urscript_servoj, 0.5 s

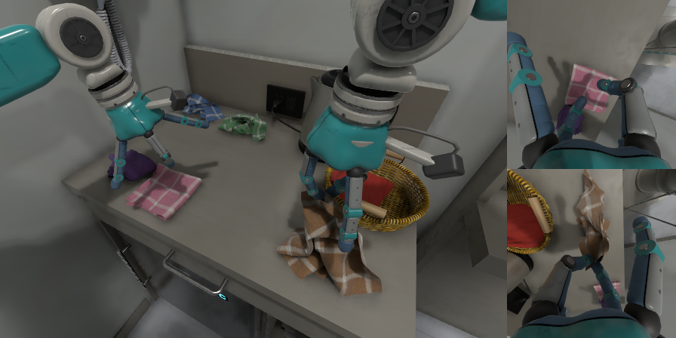R joints 82 25 -96 95 78 -63 -17, 399 -29 292, 6 5 -100, -29 96 3, 0, tips 0 -6 123, 75 0 122, 0 8 123, -75 0 122. L joints 25 34 -25 96 49 -87 82, 464 254 252, 15 -24 -96, -66 -75 8, 25, tips 0 20 122, 96 0 109, 0 -19 121, -94 0 111. Torso joints 559. Base. Head 13 41. Camera 158 18 531, 73 16 -66, 22 -98 0
servoj([1.4393, 0.4326, -1.6787, 1.6643, 1.3692, -1.1049, -0.2928]) # right
rq_move(255) # right
set_thumb([0.000, -0.006, 0.123]) # right
set_index([0.075, 0.000, 0.122]) # right
set_middle([0.000, 0.008, 0.123]) # right
set_ring([-0.075, 0.000, 0.122]) # right
servoj([0.4278, 0.6002, -0.4327, 1.6685, 0.8578, -1.5202, 1.4232]) # left
rq_move(204) # left
set_thumb([0.000, 0.020, 0.122]) # left
set_index([0.096, 0.000, 0.109]) # left
set_middle([0.000, -0.019, 0.121]) # left
set_ring([-0.094, 0.000, 0.111]) # left
set_torso([0.559])
set_base([0.000, 0.000, 0.0000])
set_head([0.2185, 0.7212])

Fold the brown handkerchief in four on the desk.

servoj([1.4880, 0.5105, -1.6061, 1.7832, 1.3422, -1.1160, 0.0224]) # right
set_thumb([0.000, 0.003, 0.118]) # right
set_middle([0.000, -0.005, 0.116]) # right
set_ring([-0.076, 0.000, 0.121]) # right
servoj([0.3149, 0.6227, -0.3562, 1.7533, 0.9823, -1.3628, 1.2282]) # left
rq_move(206) # left
set_thumb([0.000, 0.019, 0.122]) # left
set_middle([0.000, -0.017, 0.122]) # left
set_ring([-0.097, 0.000, 0.109]) # left
set_base([0.000, 0.000, 0.0005])
set_head([0.2207, 0.7221])
